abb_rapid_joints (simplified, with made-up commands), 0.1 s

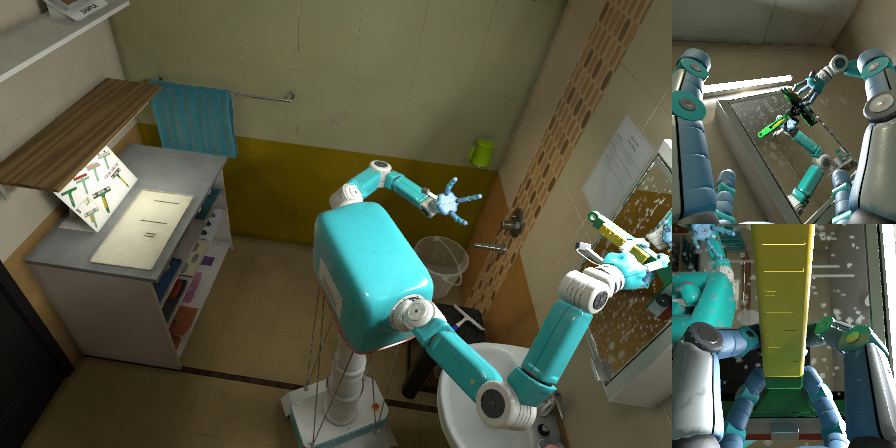R joints 124 111 -66 101 -86 54 -113, 401 -490 903, 99 11 2, 7 -71 70, 38, tips 0 -26 121, 25 0 122, 0 26 122, -26 0 121. L joints 59 53 -57 123 -122 -42 -66, 335 27 664, -11 -70 70, -99 6 -9, 126, tips 0 73 123, 73 0 123, 0 -73 123, -73 0 123. Torso joints 660. Base. Camera -513 -801 1541, 32 66 -68, 92 -38 7
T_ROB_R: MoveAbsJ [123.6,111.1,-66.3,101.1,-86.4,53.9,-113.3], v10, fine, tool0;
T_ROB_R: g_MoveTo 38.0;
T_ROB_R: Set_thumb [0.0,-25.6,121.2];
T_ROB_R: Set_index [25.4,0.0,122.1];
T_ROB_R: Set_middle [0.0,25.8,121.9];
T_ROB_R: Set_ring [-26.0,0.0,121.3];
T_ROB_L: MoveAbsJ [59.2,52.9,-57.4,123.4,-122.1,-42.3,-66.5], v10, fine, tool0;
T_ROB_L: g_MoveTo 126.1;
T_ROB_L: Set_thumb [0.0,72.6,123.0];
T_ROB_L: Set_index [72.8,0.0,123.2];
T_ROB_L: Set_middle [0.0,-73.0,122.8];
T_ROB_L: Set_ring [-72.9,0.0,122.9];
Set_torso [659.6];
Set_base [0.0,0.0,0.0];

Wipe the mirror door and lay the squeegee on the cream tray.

T_ROB_R: MoveAbsJ [123.5,110.7,-66.5,100.6,-85.8,53.9,-114.0], v20, fine, tool0;
T_ROB_R: g_MoveTo 23.3;
T_ROB_R: Set_thumb [0.0,3.4,105.2];
T_ROB_R: Set_index [-11.6,-5.0,98.1];
T_ROB_R: Set_middle [-3.0,-13.3,93.0];
T_ROB_R: Set_ring [15.0,-4.0,87.4];
T_ROB_L: MoveAbsJ [59.2,52.8,-57.5,123.2,-122.2,-42.4,-66.4], v10, fine, tool0;
T_ROB_L: Set_thumb [0.0,72.5,123.0];
T_ROB_L: Set_index [73.1,0.0,122.8];
T_ROB_L: Set_middle [0.0,-72.9,122.9];
T_ROB_L: Set_ring [-72.8,0.0,123.0];
